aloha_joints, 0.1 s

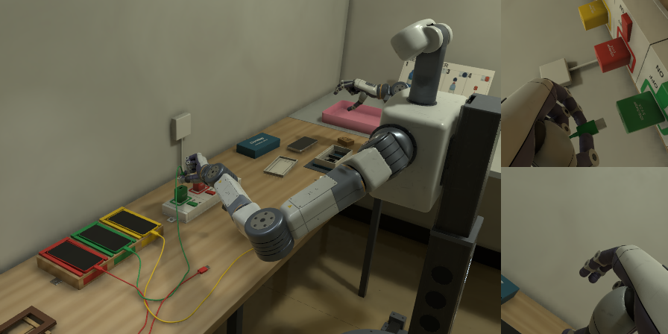R joints -21 42 53 114 90 -48 -32, 458 -521 221, 70 11 -70, 70 10 71, 69, tips 15 5 124, 23 88 126, 6 89 125, -10 40 66, -22 40 59. L joints 45 55 -57 101 20 -18 -26, 685 241 128, 91 20 -36, -24 97 -8, 3, tips 18 -34 106, 19 -59 108, 6 -45 63, -10 -43 56, -22 -42 50. Torso joints 656. Base. Camera -246 1421 894, 45 -78 -44, -85 -52 5
[0.792, 0.957, -0.996, 1.763, 0.354, -0.318, -0.456, 0.03, 0.018, -0.034, 0.106, 0.019, -0.059, 0.108, 0.006, -0.045, 0.063, -0.010, -0.043, 0.056, -0.022, -0.042, 0.050, -0.368, 0.726, 0.918, 1.988, 1.565, -0.834, -0.554, 0.72, 0.015, 0.005, 0.124, 0.023, 0.088, 0.126, 0.006, 0.089, 0.125, -0.010, 0.040, 0.066, -0.022, 0.040, 0.059, 0.656, 0.000, 0.000, 0.000]

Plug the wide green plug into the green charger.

[0.816, 0.944, -1.053, 1.705, 0.335, -0.236, -0.527, 0.00, 0.019, -0.040, 0.102, 0.019, -0.054, 0.106, 0.006, -0.045, 0.063, -0.010, -0.043, 0.056, -0.021, -0.042, 0.051, -0.368, 0.725, 0.919, 1.988, 1.566, -0.834, -0.554, 0.71, 0.014, 0.005, 0.124, 0.023, 0.088, 0.126, 0.006, 0.089, 0.125, -0.010, 0.040, 0.066, -0.021, 0.040, 0.060, 0.656, 0.000, 0.000, 0.000]
